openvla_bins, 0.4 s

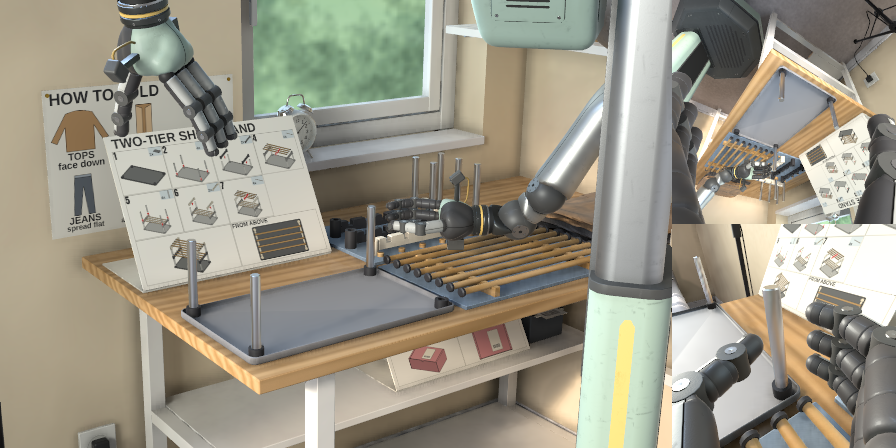R 115 -5 1952, -100 1 -3, -4 -29 96, 33, tips 0 -25 145, 23 25 146, 0 25 147, -23 24 146. L -211 -118 1294, 11 86 50, -90 -13 41, 126, tips 0 76 145, 23 -74 147, 0 -74 147, -23 -74 147. Base. Camera 666, 1 -96 -29

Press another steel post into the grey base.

176 112 175 128 181 145 74 128 128 128 128 128 128 128 128 128 128 128 128 128 128 128 128 128 128 255 128 128 128 128 128 128 128 128 128 128 128 128 128 128 128
